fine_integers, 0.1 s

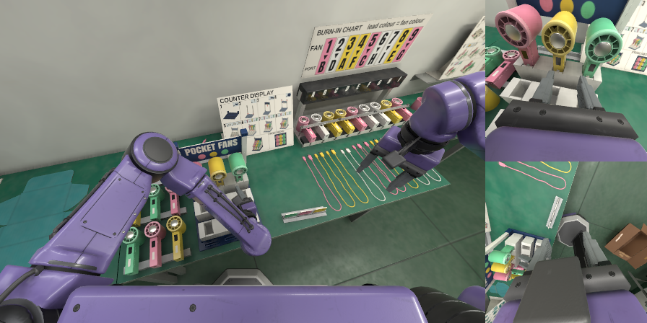R 358 -332 372, 0 0 -100, -71 -71 0, 64. L 419 42 153, 85 37 -36, 37 -93 -8, 46. Base. Head 0 54. Camera 123 -2 761, 58 0 -81, 0 -100 0
35753,-33156,37232,29024,-12014,-65,6375,41895,4237,15253,-23580,-3894,-15842,4558,0,0,0,-4,9491

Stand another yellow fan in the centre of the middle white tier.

35777,-33025,37273,29008,-12008,-58,6375,38469,10828,14702,-24654,-5209,-11482,4558,1,-3,6,2,9484
